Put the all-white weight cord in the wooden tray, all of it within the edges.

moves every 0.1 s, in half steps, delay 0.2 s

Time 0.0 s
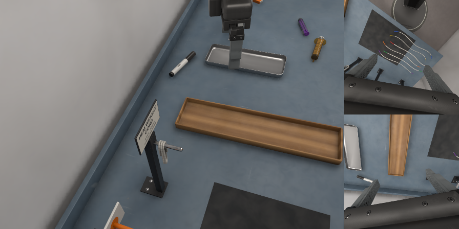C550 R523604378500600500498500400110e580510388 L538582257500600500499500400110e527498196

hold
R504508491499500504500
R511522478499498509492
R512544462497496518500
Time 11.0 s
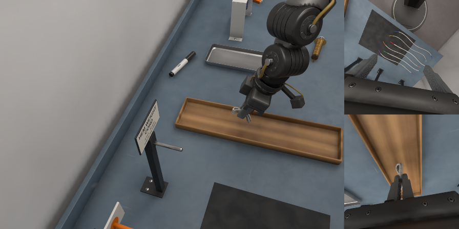C550 R534663381468594512465500406006e594556404 L538582257500600500499500400110e527498196

hold
R500500500
hold
R500502500
R497512500
R492524501
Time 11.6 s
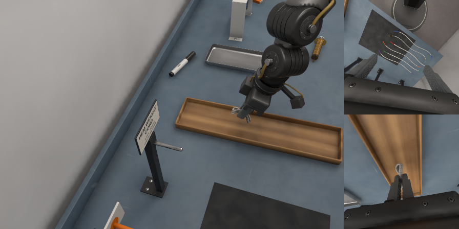C550 R534663381468594512465500406006e594556404 L538582257500600500499500400110e527498196

R490536503
R492542504
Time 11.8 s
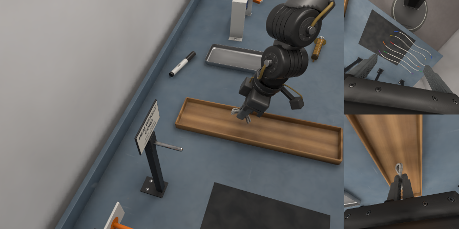C550 R534665381468594512465500406006e594558404 L538582257500600500499500400110e527498196

R496536502
R498524499
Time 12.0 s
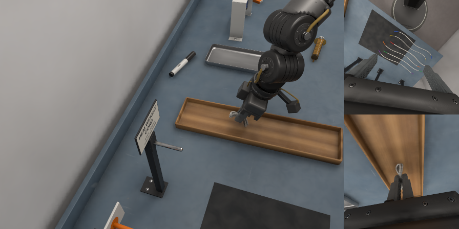C550 R533669381468594512465500406006e595563404 L538582257500600500499500400110e527498196

R500510500
hold
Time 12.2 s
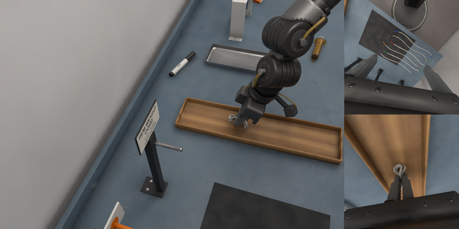C550 R532673382468594512465500406006e596568403 L538582257500600500499500400110e527498196

R500500500
hold
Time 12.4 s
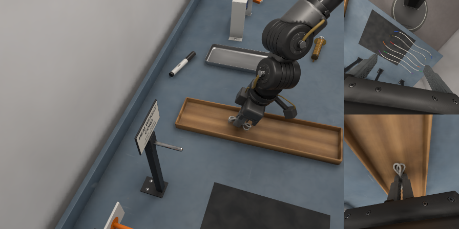C550 R532673382468594512465500406006e597570403 L538582257500600500499500400110e527498196

hold
R500500500500500500540
R501500498500500500540
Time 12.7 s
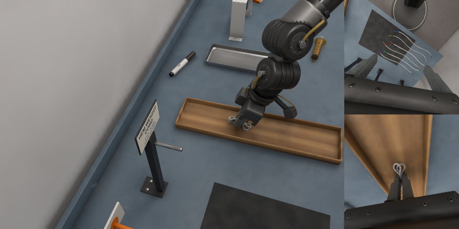C550 R532673382468594512465500406006e597570403 L538582257500600500499500400110e527498196

R501498498500500500539
hold
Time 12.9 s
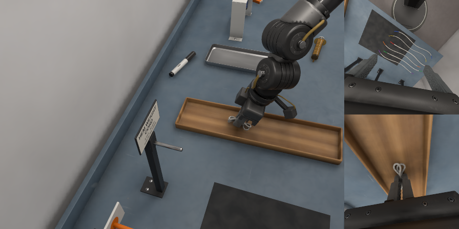C550 R532673382468594512465500406011e597570403 L538582257500600500499500400110e527498196

hold
hold
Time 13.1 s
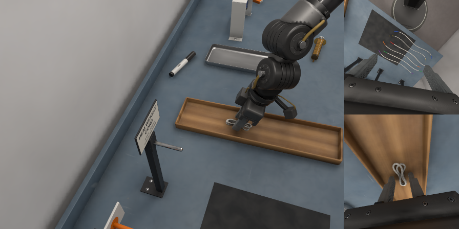C550 R532673381468594512465500406040e597570403 L538582257500600500499500400110e527498196

R501492498
R504476498
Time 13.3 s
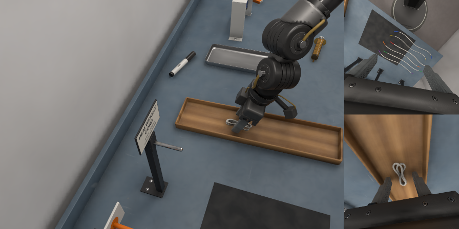C550 R532673382468594512465500406050e597570403 L538582257500600500499500400110e527498196

R508454496
R512434497
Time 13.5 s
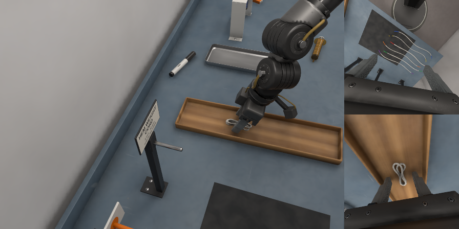C550 R532673381468594512465500406050e596569403 L538582257500600500499500400110e527498196

R516422494
R517418493
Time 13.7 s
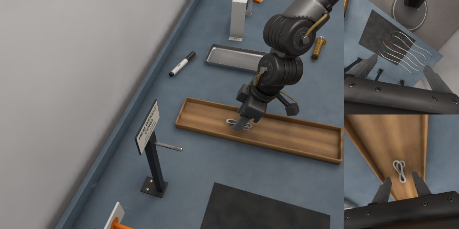C550 R533669381468594512465500406050e595564404 L538582257500600500499500400110e527498196

R515426493
R511442495
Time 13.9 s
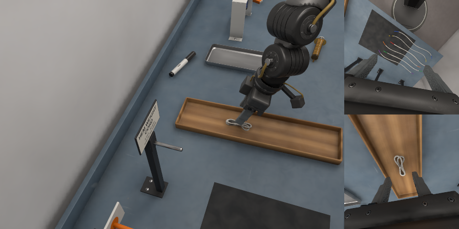C550 R535661381468594512465500406050e593553404 L538582257500600500499500400110e527498196

R507462497
hold
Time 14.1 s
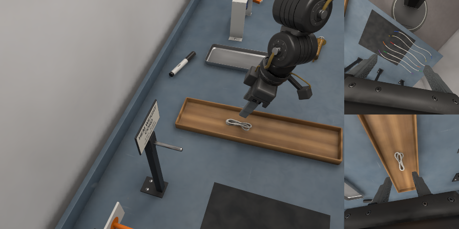C550 R536653380468594512465500406050e591542402 L538582257500600500499500400110e527498196

hold
hold
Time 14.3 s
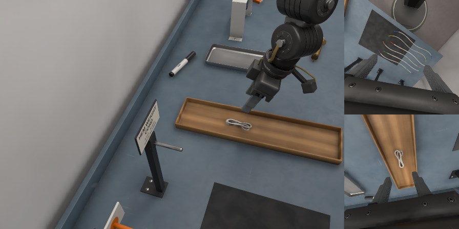C550 R537649380468594512465500406050e591536401 L538582257500600500499500400110e527498196

hold
hold
